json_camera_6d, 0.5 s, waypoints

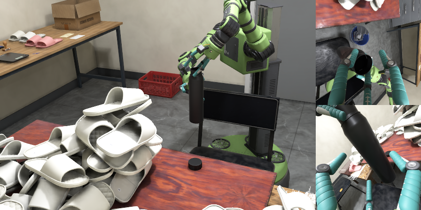R 176 -65 1560, 11 43 -90, -99 10 -8, 102. L 146 -151 1463, -59 67 44, -79 -60 -15, 56. Camera 826, -6 -90 -43
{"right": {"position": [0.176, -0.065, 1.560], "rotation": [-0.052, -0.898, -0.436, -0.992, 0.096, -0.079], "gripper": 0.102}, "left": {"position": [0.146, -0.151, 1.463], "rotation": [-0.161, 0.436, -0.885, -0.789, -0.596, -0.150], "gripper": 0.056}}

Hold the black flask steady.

{"right": {"position": [0.176, -0.066, 1.560], "rotation": [-0.051, -0.899, -0.436, -0.992, 0.095, -0.080], "gripper": 0.102}, "left": {"position": [0.145, -0.162, 1.482], "rotation": [-0.161, 0.435, -0.886, -0.789, -0.596, -0.149], "gripper": 0.040}}
